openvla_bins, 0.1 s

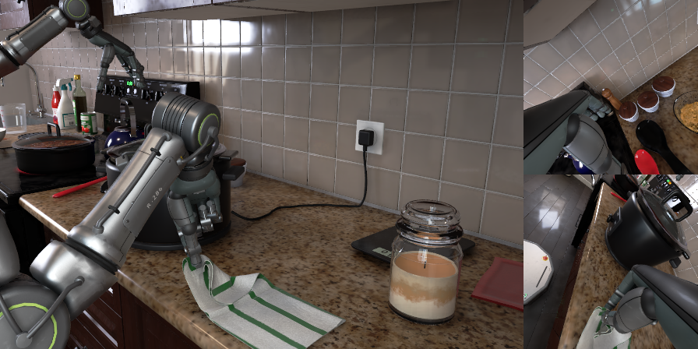R -114 137 773, 19 98 10, -28 -4 96, 0, tips 18 44 149, 20 62 150, 7 54 75, -12 51 67, -26 50 61. L -432 -278 1404, 0 97 26, -74 17 -66, 114, tips 18 13 147, 25 -124 148, 5 -124 149, -15 -125 145, -33 -123 122. Camera 403, 0 -97 -26

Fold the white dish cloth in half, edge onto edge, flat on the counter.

126 133 131 126 128 126 1 128 128 128 128 128 128 128 128 128 128 128 128 128 128 128 128 128 128 128 128 128 255 128 128 128 128 128 128 128 128 128 128 128 128 128 128 128
